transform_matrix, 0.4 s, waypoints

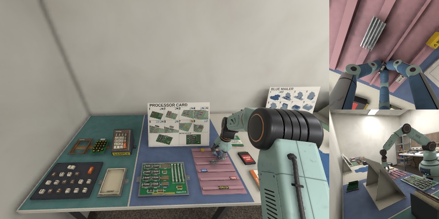R 523 -148 20, -1 0 -100, 100 0 -1, 12, tips 0 -15 147, 11 7 146, -12 8 146. Base. Camera 63 207 690, 83 -3 -56, -4 -100 0
matrix: 0.001 1.000 -0.012 0.523 1.000 -0.001 0.002 -0.148 0.002 -0.012 -1.000 0.020; gripper: 0.012; thumb: 0.000 -0.015 0.147; index: 0.011 0.007 0.146; middle: -0.012 0.008 0.146
base: 0.000 0.000 0.000

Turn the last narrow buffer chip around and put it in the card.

matrix: -0.129 0.992 -0.011 0.516 0.992 0.129 0.009 -0.133 0.011 -0.010 -1.000 0.055; gripper: 0.009; thumb: 0.000 -0.013 0.146; index: 0.009 0.006 0.146; middle: -0.012 0.007 0.146
